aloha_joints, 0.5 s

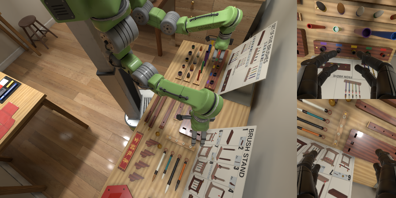R joints 39 -25 92 48 116 153 -14, 383 -446 178, 0 0 -100, 0 100 0, 126, tips 18 -74 147, 18 74 147, -18 74 147, -18 -74 147. L joints -22 12 51 48 57 -144 -30, 550 11 143, 2 0 -100, 32 95 0, 42, tips 19 29 146, 18 -29 146, -18 -28 146, -18 28 147. Torso joints 729. Base. Camera 279 -664 866, -16 47 -87, 99 7 -15
[-0.378, 0.213, 0.897, 0.842, 0.988, -2.508, -0.526, 0.33, 0.019, 0.029, 0.146, 0.018, -0.029, 0.146, -0.018, -0.028, 0.146, -0.018, 0.028, 0.147, 0.689, -0.438, 1.597, 0.842, 2.020, 2.669, -0.240, 1.00, 0.018, -0.074, 0.147, 0.018, 0.074, 0.147, -0.018, 0.074, 0.147, -0.018, -0.074, 0.147, 0.729, 0.000, 0.000, 0.000]

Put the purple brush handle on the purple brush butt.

[-0.293, -0.008, 1.100, 0.889, 1.073, -2.614, -0.419, 0.33, 0.019, 0.029, 0.146, 0.018, -0.029, 0.146, -0.018, -0.028, 0.147, -0.018, 0.028, 0.147, 0.688, -0.433, 1.593, 0.841, 2.021, 2.667, -0.238, 1.00, 0.018, -0.074, 0.147, 0.018, 0.074, 0.147, -0.018, 0.074, 0.147, -0.018, -0.074, 0.147, 0.729, 0.000, 0.000, 0.000]
